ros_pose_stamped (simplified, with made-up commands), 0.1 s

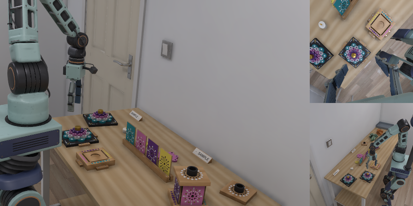R 314 180 182, -2 0 -100, -71 -70 1, 100. Base. Camera -448 -1085 723, 66 67 -33, 73 -67 10
pose: {position: {x: 0.3137, y: 0.1796, z: 0.1817}, orientation: {x: 0.922, y: -0.387, z: -0.008, w: 0.001}}
gripper: {position: 0.0996}
base: {forward: 0.0000, left: 0.0000, turn_left: 0.000}

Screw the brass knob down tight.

finished: true
